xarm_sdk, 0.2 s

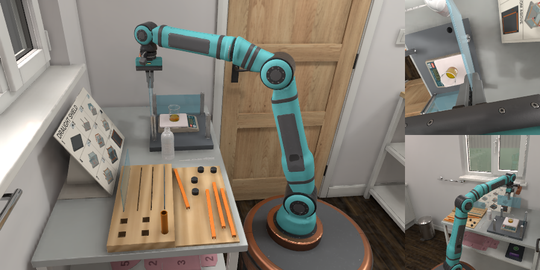R 787 -7 1066, 0 0 -100, 90 43 0, 2. Base. Camera 154 1159 1572, 27 -82 -50, -95 -33 2
arm.set_servo_cartesian([786.5, -6.9, 1066.1, -179.8, -0.1, 115.3])
arm.set_gripper_position(18)
base.move(0.0, 0.0, 0.0)

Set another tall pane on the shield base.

arm.set_servo_cartesian([803.6, -54.9, 1063.6, -179.9, 0.2, 115.2])
arm.set_gripper_position(3)
base.move(-0.2, 0.1, 0.0)
